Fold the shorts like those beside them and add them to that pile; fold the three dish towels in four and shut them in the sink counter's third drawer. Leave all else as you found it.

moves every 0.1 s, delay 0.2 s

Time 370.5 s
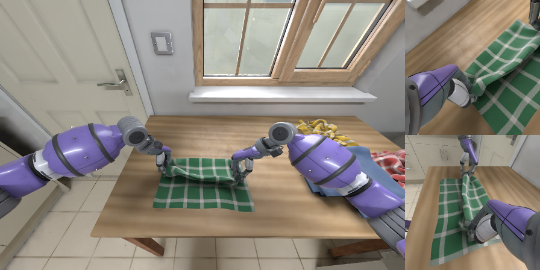C543 R534619314494590457417520553000t515542622i518558626m503555625r487550622e599577264 L461620323502590457468459414000t515456622i518442625m504446625r487449621e396562274 E500543

R500502482498500500500 L500501488
R500501483498500500500 L499501489498500500500
R500500489 L500501493
hold
hold
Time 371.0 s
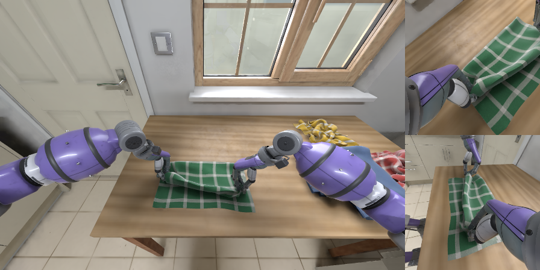C543 R534619307494589454417522552000t515542622i518558626m503555625r487550622e603576259 L461620318502589455468457415000t515456622i518442625m504446625r487449621e395563272 E500543

L500500500
hold
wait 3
R501498503498500500500 L500498502498500500500
R501496505495500500500 L500495505496500500500
R501495506494500500500 L500494506495500500500
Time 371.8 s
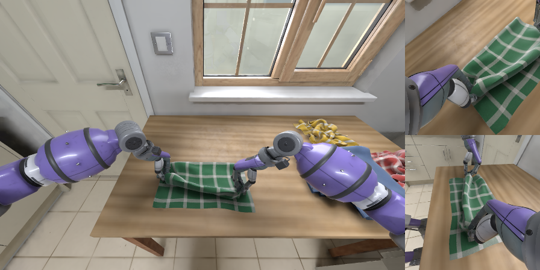C543 R534619307494589454417522552000t515542622i518558626m503555625r487550622e602576260 L461620318502589454468457415000t515456622i518442625m504446625r487449621e395563272 E500543

R500495505494500500500 L499493506494500500500
R500494505494500500500 L499493505494500500500
R500494505494500500500 L500494506494500500500
R501494506495500500500 L500494506495500500500
R501495506495500500500 L500494506495500500500
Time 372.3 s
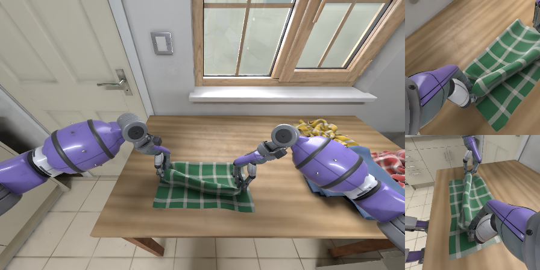C543 R534616309494583444417528549000t515542622i518558626m503555625r487550622e599576265 L461617321502583445468448421000t515456622i518442625m504446625r487449621e398562276 E500543

R500495505494500500500 L500494505494500500500
R500495505495500500500 L500494505494500500500
R500497503497500500500
R500499501 L500499501
hold
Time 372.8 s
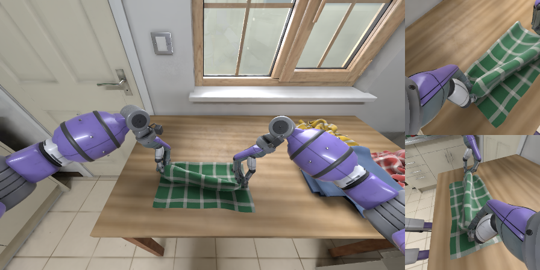C543 R534613312494578437417531547000t515542622i518558626m503555625r487550622e596575269 L461614323502578437468441426000t515456622i518442625m504446625r487449621e402561280 E500543

hold
hold
hold
R501501500
hold
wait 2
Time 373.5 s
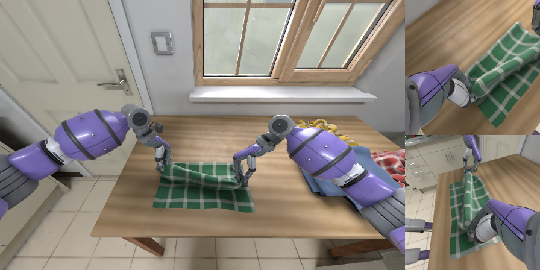C543 R535613312494577437417532547000t515542622i518558626m503555625r487550622e596575269 L461614323502578437468441426000t515456622i518442625m504446625r487449621e402561280 E500543

R500503497 L500503497
R500506495 L500505495
R500507493 L500507493
R500506494 L500507493
R500506494 L500507493
R500507494 L500507494
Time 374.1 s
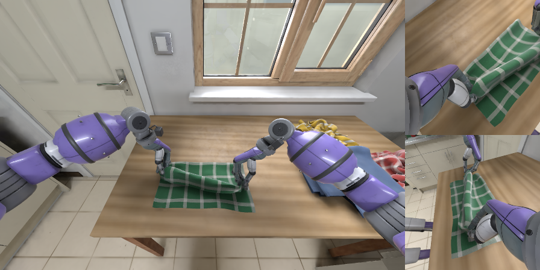C543 R535616309494577437417532547000t515542622i518558626m503555625r487550622e597576267 L461616321502578437468441426000t515456622i518442625m504446625r487449621e401562278 E500543

R500506496503500500500 L500506496503500500500
R500505498507500500500 L500505499506500500500
R500505499510500500500 L500505500508500500500
R500505499510500500500 L500505500508500500500
R500505499509500500500 L500505500508500500500
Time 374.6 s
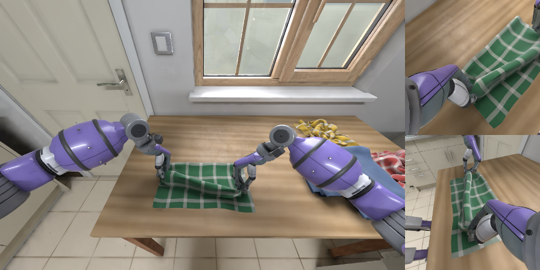C543 R535619308494583444417527549000t515542622i518558626m503555625r487550622e599577263 L461619319502582443468447422000t515456622i518442625m504446625r487449621e398563275 E500543

R500504500509500500500 L500505500508500500500
R500504499509500500500 L499505500508500500500
R501503499509500500500 L500504499508500500500
R500503499509500500500 L500503499508500500500
R500503499509500500500 L500502499508500500500e493497493
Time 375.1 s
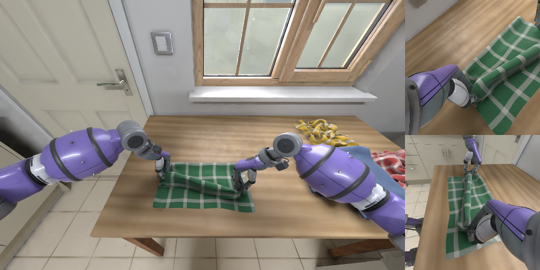C543 R535622308494591459417519553000t515542622i518558626m503555625r487550622e603577258 L461622320502590456468459415000t515456622i518442625m504446625r487449621e395564271 E500543

R500504498509500500500 L500503499509500500500
R500503498509500500500 L500503499509500500500
R500503498509500500500 L500504498508500500500
R500503499508500500500 L500503498507500500500
R501502497506500500500 L500502496505500500500
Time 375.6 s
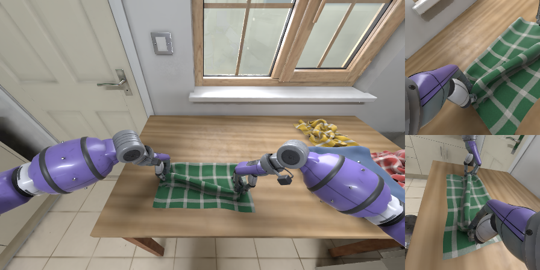C543 R535624308494597474417510556000t515543622i518558626m504555625r487550622e606576252 L461624320501596471468472409000t515456622i518442625m504446625r487449621e392564267 E500543

R501502495504500500500 L500501495503500500500
R500501494503500500500 L500500494502500500500
R500501494502500500500 L499500494502500500500
R500500493502500500500 L500501493502500500500
R500500493502500500500 L500501493502500499500
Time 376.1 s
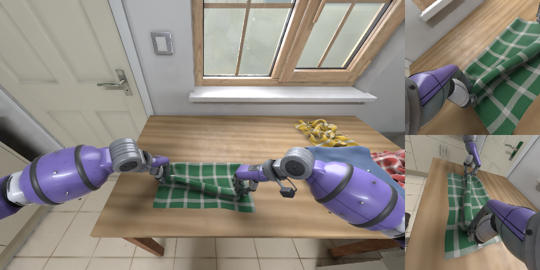C543 R535624306495598482417506556000t515543622i518558626m504555625r487550622e609575248 L461625317501597477468478408000t515456622i518442625m504446625r487449621e390564264 E500543

R500501494502500500500 L500500494502500500500
R500501494502500500500 L499500494502500500500
R500501494502500500500 L500501494
R500501494502500500500 L500501494502500500500
R500501496 L500500496
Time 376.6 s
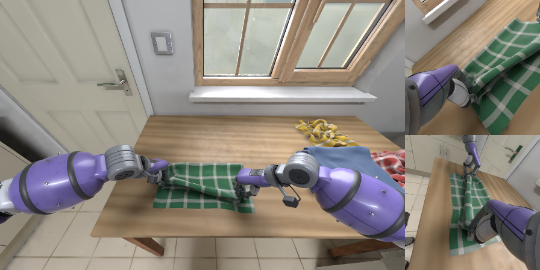C543 R535625302495599486417503556000t515543622i518558626m503555625r487550622e611574245 L461625314502598480468482407000t515456622i518442625m504446625r487449621e388564261 E500543

hold
hold
hold
hold
R500501499503501500500 L500501499504500500500
R500502499506502499500 L500501498508500500500
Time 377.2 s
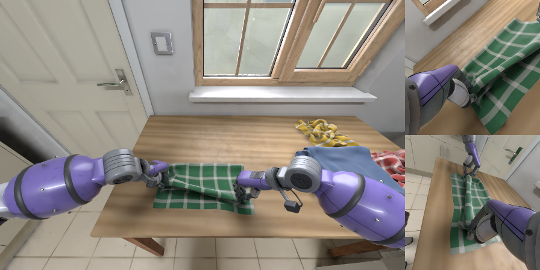C543 R535625301494599487417503556000t515543622i518558626m504555625r487550622e611574244 L461625313502598481468483407000t515456622i518442625m504446625r487449621e388564260 E500543

R500502498507502498500 L500501497510500500500
R499502498507502498500 L500501497511500500500
R499503499507502499500 L500502498511500500500
R499503499507502499500 L500502498510500500500t503479490
R500502499505502499500t502517493i501485494m501494497r500501500 L500501498t502485494i502515495m501505498r500499500
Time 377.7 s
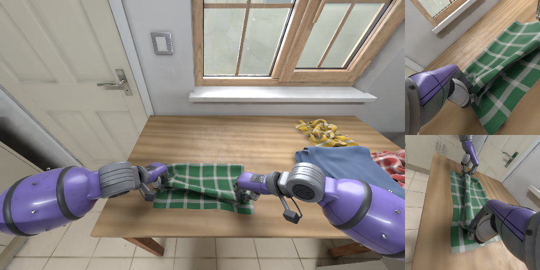C543 R535625301496600500420497560000t515542622i518558626m503555625r487550622e612574240 L461626313502600500468501405000t515456622i518442625m504446625r487449621e386566255 E500543

R500502498502502499500t501503499i502494497m501499499r500505500 L499501498502500500500t500499500i502506498m501499500r500494500
R501502499500502500500t500494502i502500500m500502501r500508500 L499501498t499508502i502500499m500496500r500492500
R501502499500502500500t499492502i502501500m500504501r500508500 Lt498509502i500499499m500496500
R501501498500502500500t499491502i501503500m500504500r500506500 L500500497t498512502i500496500m500494500r500494500
R501501498500502500500 L499500497t499510502m500496501r500497500
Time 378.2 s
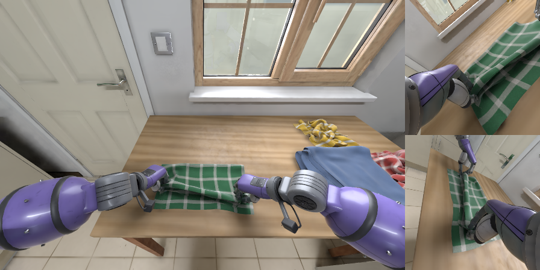C543 R535626301497600503422496562005t515538624i521558626m504557625r487558622e613574238 L461626312502600504468504405003t516461623i521442625m504443625r487442621e385566253 E500543

R502501498500502500500t500495501i501505500m500503500r500503500 Lt499511501i500496500m500496500r500496500
Rt500495500 L499501498t499509500i500498500
R501501498500502500500t500493500i500505500m500503500r500503500 L499501497t499510500i500496500m500496500r500496500
R501501498500502500500 L499501497t500508500
R502501499500502500500t500492500m500503500r500504500 L499501498t500509500i500496500m500496500r500496500
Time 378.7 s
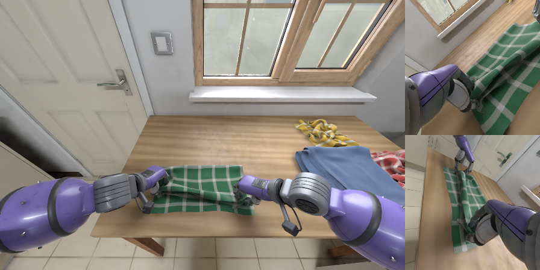C543 R536626300497600503424496565018t515531624i522564625m504563625r487563622e613573236 L460626310502600504468504405023t514474624i521436625m504436625r487436621e385566252 E500543

R502501499500502500500t500492500i500502500m500504500r500504500 L499501498t500508500i500496500m500496500r500496500
R501501498500502500500t500491500 L499501498t500508500i500496500m500496500r500495500
R501500498500502500500t500491501i500503500m500504500r500504500 L499501497t499507500i500495500m500495500r500495500
R502500499t500491501 L499501497t499506500
R502501499500502500500t500491501i500504500m500504500r500504500 L499501498t499507500i500496500m500496500r500496500
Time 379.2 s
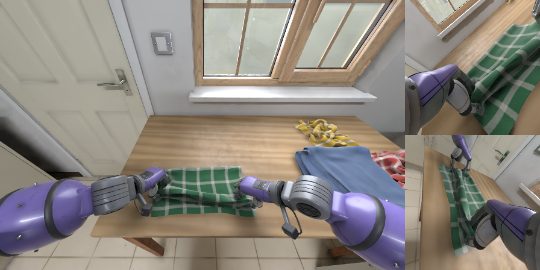C543 R536626299497600503426496568028t515524623i522567625m504567625r487568622e614573235 L460626309502600504468504405035t516480624i521430625m504430625r487430621e384565252 E500543

R501501498t499493501 L499501498t499506501m500497500
R501501498500502500500t499493500i500504500m500504500r500503500 L499501498t499507501i500496500m500496500r500496500
R502502498500502499500t499494500 L499501498
R502502498500502500500 L499502498
R501501499t500496501
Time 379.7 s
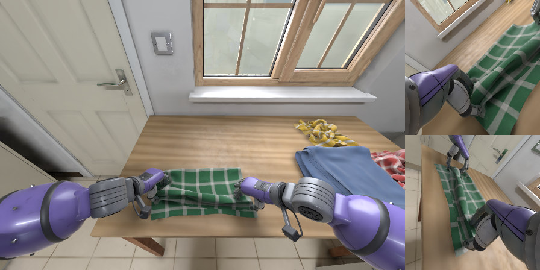C543 R537626298498600503429496570040t515518624i522573625m504573625r487573622e614573234 L460626308502600504468504405045t516485624i521425625m504425625r487424621e384565251 E500543

Rt500502501i499498500m500499500r501496500 L499502499t498503500
Rt501508499i499496499m500497499r501495500
Rt501513498i499493499m500496499r500495500 Lt499497500i500501500m500501500r500504500
R499502500500500500500m500496499r500497500 Lt500492500i500504500m500502500r500506500
R499501501t500504500i500498500m500498500r500497500 Lt500490499i500505499r500505500
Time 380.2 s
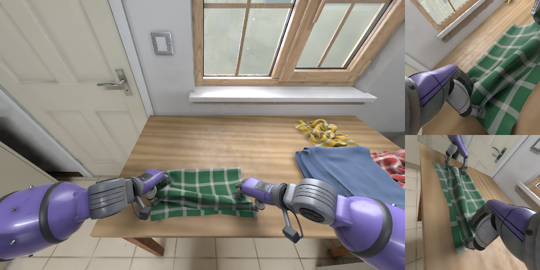C543 R537626298498600503429496571031t516524623i521569625m504571625r488568622e614572234 L460626308502600504468504405045t515485624i521424625m504424625r487424621e383565251 E500543

Rm500498500r500497500 Lm500503499r500503500
Rt500497501r500497500 Li500502500m500503500r500503500
Rm500499501r500497500 Lt500499500m500502500
Rt499497501 Lt500501501i500500501r500502500
Rt499492501i501505501m500504501r500509500 Lm500501500r500502500
Rt499490501i501506501m500505500 Lr500502500
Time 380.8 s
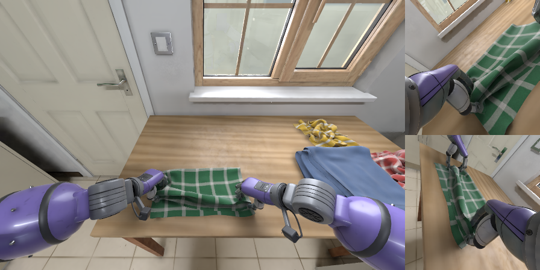C543 R537626298498600503429496571025t516528624i521567625m504568625r488563622e614573234 L459626308501600504468504405033t515476624i521429625m504428625r487432621e383565250 E500543

Rt499490501m500505500r500509500 Li500501500m500501500r500502500
Rt499492501i500502500 Lm500501500r500502500
Rt499493501r500501500
hold
Rt500495500 Lm500501500
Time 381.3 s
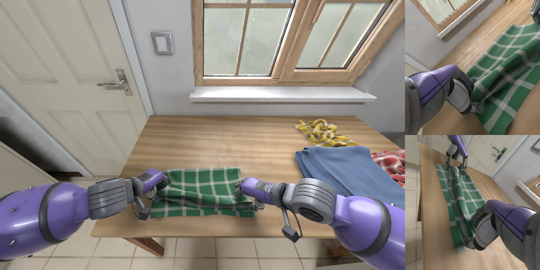C543 R537626298498600503429496571039t515520625i521573625m504573625r488574622e614573234 L459626308502600504468504405032t515476624i521430625m504430625r487435621e383565251 E500543

Rt500496500
hold
Rt500497500 L500502501499499501500r500501500
Rt500498501 L501502501498498501500
L501502501498498501500
L501502500498497500500
Rt500499500 L501502500498497500500t500502500i500499500m500498500r500497501
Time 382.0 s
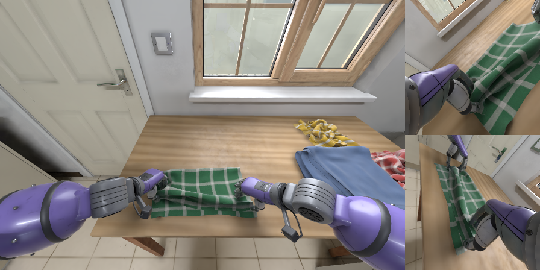C543 R537626298498600503429496571039t515519625i521573625m504573625r488574622e614573234 L460626308500600501470501405031t515476624i521430625m504431625r487436621e384565252 E500543

L501501499499497500500i500498500r500494500
L501501498500496500500t501508500i500492500m500492500r500487500
Rt500499500 L501502498500496500500t501503500i500497500m500497500r500493500e502501503
L501502498500496500500t501508500i500492500m500492500r500491500
Rt501500500 L501501498500496500500t501505501i500495501m500495501r500497500
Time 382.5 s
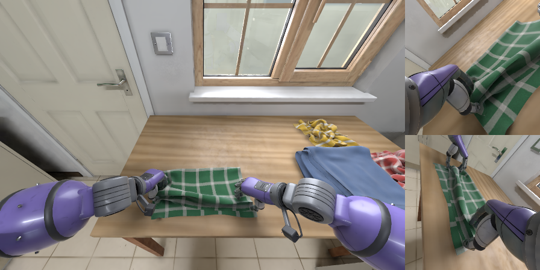C543 R537626298498600503429496571039t515519625i521573625m504573625r488574622e614573234 L460626307500600500476500403039t515480624i521426625m504426625r487427622e385566253 E500543

L502501497500496500500t501511501i500489500m500489501r500493500
L502502498500497500500t501506501i500494500m500494501r500499500
L501502498500497500500t501511499i501489499m500490500r500494500
L501502498500496500500t501508500i501495500m500494501r500497500
Rt500501500 L501502497500496500500t501512499i500496500m500491500r500494500
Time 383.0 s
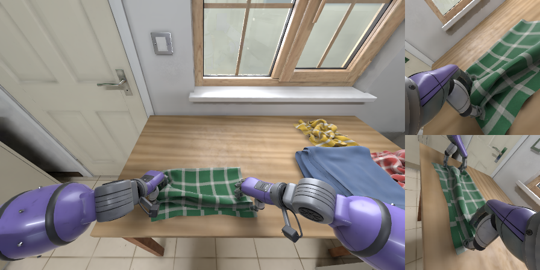C543 R537626298498600503429496571039t515520624i521573625m504573625r488574622e614573234 L460626306500600500482500402054t515487625i521417625m504418625r487420622e386568253 E500543

L501502498500496500500t501509499m500492500r500495500
L501502498500496500500t500508499m500491500r500495500
L502502498500496500500t500507500i500498501m500491500r500495500
L502502498500496500500i500498500r500497500
L501502498500496500500t500504500i500497500m500493500r500497500
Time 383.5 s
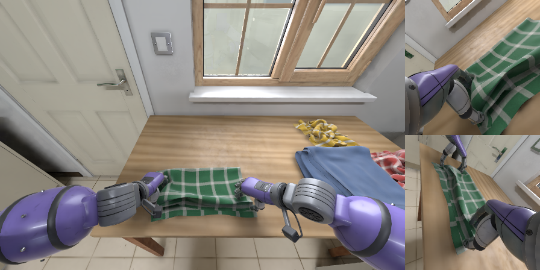C543 R537626298498600503429496571038t515520624i521573625m504573625r488574622e614573234 L461626305500600501489501401075t515500623i521412625m504409625r487412622e387570253 E500543

Rt500501500 L501502498500497500500t500501500m500496500r500499500
L501502498500497500500t501492501i500502500m500502500r500504500
Rt500502500 Lt501485501i500507500m500506500
Lt502479500i500510500m500509500
L500502500500499500500i500508500r500502500
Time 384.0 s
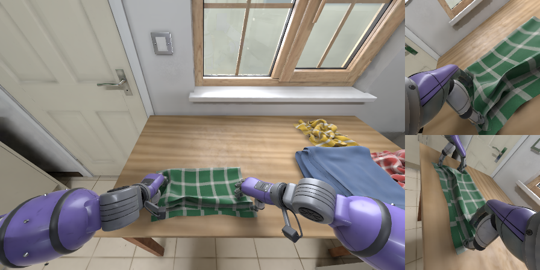C543 R537626298498600503429496571038t515520624i521573625m504573625r488574622e614573234 L461626304500600501495501400079t514501624i521410625m504404625r487411622e388572253 E500543

Lt501488500i500506500m500506500r500505500
L500502501500500500500i500505500m500507500r500508500
Rt501502500 Lt500498500r500508500
Lm500505501r500507500
Li500502500r500505500
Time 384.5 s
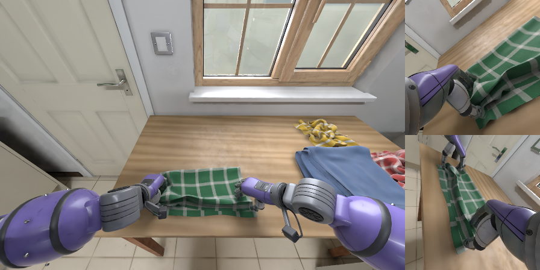C543 R537626298498600503429496571038t515520624i521573625m504573625r488574622e614573234 L461626304500600500496500400051t515485625i521422625m504416625r487420622e388572253 E500543

Lt500499500m500503500
Lr500503500
hold
R500500500 L500501500t501500500i500499500r500499500
R500498500t501500500i500501500r500501500 L500499500t500502500i500498500r500495500
R500494500 L500495500t500504500i500495500m500499500r500492500
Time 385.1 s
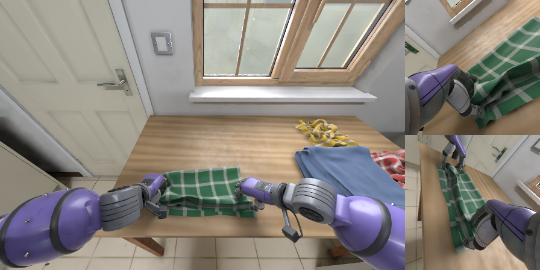C543 R537626298498600503429496571037t515521624i521573625m504573625r488574622e614573234 L461626304500600500496500400048t515485624i521423625m504419625r487427622e388572253 E500543

R500490500t500498500i500501500m500501500 L501490500t500503500i500497500m500499500
R500488500 L501487500t500503500i500497500m500498500r500495500
R500487500t499498500i500501500m500502500r500501500 L500487500i500498500
R500487500 L500488500
R500487501t500498500i500502500m500502500r500502500 L500488501t500501500i500498500m500498500r500499500
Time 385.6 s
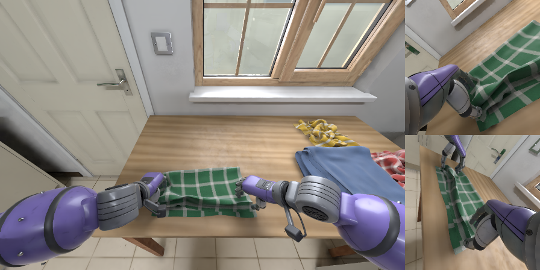C543 R537621298498600503429496571039t516520624i521574625m504574625r488575622e615570234 L461622304500600501496501400054t515488624i521419625m504418625r487418622e388570254 E500543

R500486507499503499500t500497500i500503500m500502500r500503500 L498486506499502500500t500501500
R501483514498507498500t500498500i500502500r500502500 L495483510497505500500t500502500r500499500
R502483518496509498500t500496500i500503500m500503500r500503500 L494482513497506501500t500501500
R502483519496509498500t500498500i500501500m500502500r500501500 L494482514497506501500t500501500i500499500m500499500r500499500
R502483518497509498500t500496500i500504500m500504500r500504500 L494483514497506500500r500499500
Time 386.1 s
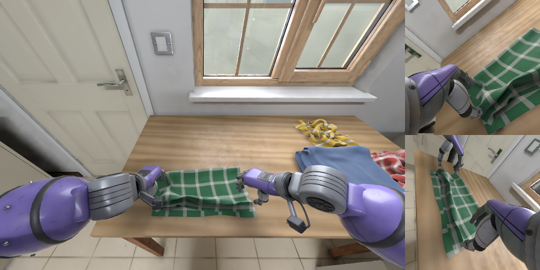C543 R538613302499600501434499575045t515517624i521577625m504577625r488578622e614571240 L460614306500600498491498400058t515490624i521417625m504416625r487416622e386565256 E500543

R502482517497509498500t500499500i500502500m500501500r500502500 L494482513496506500500t500501500i500499500r500498500
R502482518497509497500t500495500i500505500m500504500r500505500 L495482513496506500500i500499500e497485507
R502482519497509497500t500498500i500501500m500501500r500501500 L495482514497506500500t500501500i500499500m500499500
R502483518497509498500t500495500i500505500m500505500r500505500 L494483514497506501500
R502484517497508498500 L494484512497506501500
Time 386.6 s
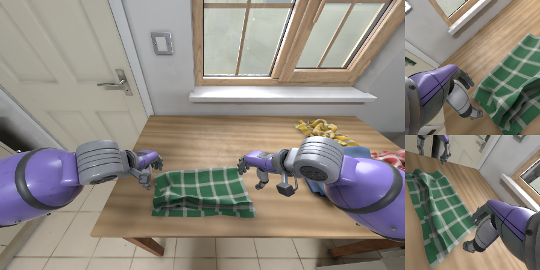C543 R539603312504600494449507586056t515512624i521582625m504582626r487583622e608574251 L457604314498600492479491403060t515491624i521415625m504415625r487414622e385558259 E500543

R501490511498505498500 L496489508498504500500
hold
R500499501
hold
R500500500
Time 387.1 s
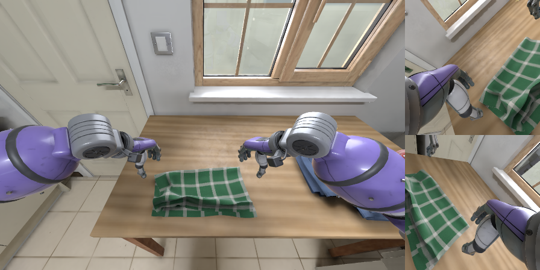C543 R540599317505599491456511589062t515509624i521586625m504585625r487586622e605574258 L455599317497599489473488404061t515491624i521415625m504415625r487414622e385555261 E500543

hold
hold
L500501500
hold
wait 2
R498506505501504500500t500503500i500499500m500499500r500498500 L502506501501497500500t500498500i500501500r500502500
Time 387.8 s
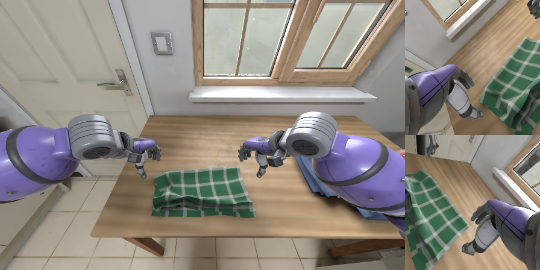C543 R540599317505599491456510589062t515509624i521586625m504585625r487586622e605574258 L455599317497599489474488404061t515491624i521415625m504415625r487414622e385556261 E500543

R495512510502508501500t501508500i499496500m500498500r500495500 L503512503502493500500t501493500i500504500m500502500r500504500
R493515512502509501500t500504500m500496500 L504514504502492500500t500496500m500504500
R493514512502509500500t500508500i500495500r500495500 L504513504502492500500t501492500i500505500m500503500r500505500
R493514512502509500500t500501500i500498500r500498500 L504514504502492500500t500499500i500502500r500502500
R493514511502509501500t500503500i500495500m500495500r500496500 L504514504503492500500t500497500i500504500m500505500r500504500
